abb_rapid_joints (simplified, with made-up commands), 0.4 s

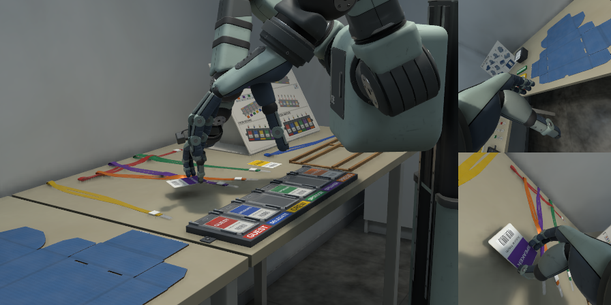R joints 129 -10 28 121 55 -5 82, 423 -196 45, 0 -4 -100, 44 -90 4, 40, tips 12 13 104, 20 64 105, 6 66 105, -8 36 47. L joints 155 2 -86 121 -71 -21 -35, 328 458 271, 0 0 -100, -100 0 0, 81, tips 13 10 103, 18 -89 104, 3 -90 105, -11 -90 102. Torso joints 665. Base. Camera 341 1131 427, 0 -97 -24, -100 0 -2
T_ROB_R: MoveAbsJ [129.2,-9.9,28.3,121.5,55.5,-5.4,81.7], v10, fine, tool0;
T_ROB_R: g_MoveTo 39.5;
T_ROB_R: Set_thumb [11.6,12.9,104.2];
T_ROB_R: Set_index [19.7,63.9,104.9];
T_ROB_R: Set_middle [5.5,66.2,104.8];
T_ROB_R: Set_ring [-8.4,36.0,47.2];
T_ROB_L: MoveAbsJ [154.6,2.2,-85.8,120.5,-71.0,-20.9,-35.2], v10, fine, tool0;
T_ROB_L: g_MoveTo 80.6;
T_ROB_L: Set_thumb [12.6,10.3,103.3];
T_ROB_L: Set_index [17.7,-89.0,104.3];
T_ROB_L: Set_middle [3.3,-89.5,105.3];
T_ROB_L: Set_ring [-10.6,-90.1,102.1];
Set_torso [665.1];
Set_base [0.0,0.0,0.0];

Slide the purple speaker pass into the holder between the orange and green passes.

T_ROB_R: MoveAbsJ [131.2,-8.4,25.9,130.0,51.9,9.9,72.1], v100, fine, tool0;
T_ROB_R: g_MoveTo 24.5;
T_ROB_R: Set_thumb [13.3,25.7,102.4];
T_ROB_R: Set_index [19.0,58.6,104.0];
T_ROB_R: Set_middle [5.4,61.1,103.6];
T_ROB_L: MoveAbsJ [154.5,2.2,-85.8,120.6,-70.9,-20.8,-35.2], v10, fine, tool0;
Set_base [-0.2,0.1,0.0];
